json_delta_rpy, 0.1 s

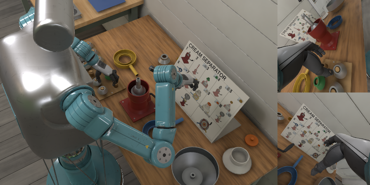R 480 -207 290, 0 0 -100, 100 0 0, 96, tips 15 -12 123, 21 106 124, 4 106 125. L 296 167 84, 1 -2 -100, -72 70 -2, 64, tips 15 -7 125, 21 -86 126, 4 -86 125. Base. Camera -68 -804 1333, 30 53 -80, 86 -51 -1

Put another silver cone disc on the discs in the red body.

{"left": {"position": {"x": -7.3, "y": 2.6, "z": -13.2}, "rotation": {"roll": 0.0, "pitch": -0.1, "yaw": -0.4}, "grip": 0.67}}
